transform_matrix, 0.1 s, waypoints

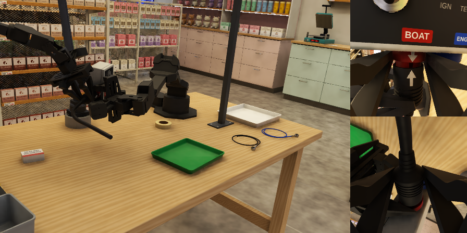R 225 -76 177, 14 53 -84, -83 -39 -39, 33. L 204 -43 185, -97 -22 -3, 0 15 -99, 36. Camera 1154 -553 477, -69 65 -32, 66 75 8
right matrix: 0.538 -0.831 0.144 0.225 -0.751 -0.394 0.530 -0.076 -0.384 -0.393 -0.836 0.177; gripper: 0.033
left matrix: -0.225 -0.005 -0.974 0.204 0.964 0.148 -0.223 -0.043 0.145 -0.989 -0.029 0.185; gripper: 0.036

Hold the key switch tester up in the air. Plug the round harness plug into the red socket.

right matrix: 0.537 -0.830 0.154 0.226 -0.764 -0.400 0.506 -0.076 -0.358 -0.389 -0.848 0.178; gripper: 0.028
left matrix: -0.231 -0.001 -0.973 0.205 0.961 0.155 -0.228 -0.043 0.152 -0.988 -0.035 0.184; gripper: 0.032
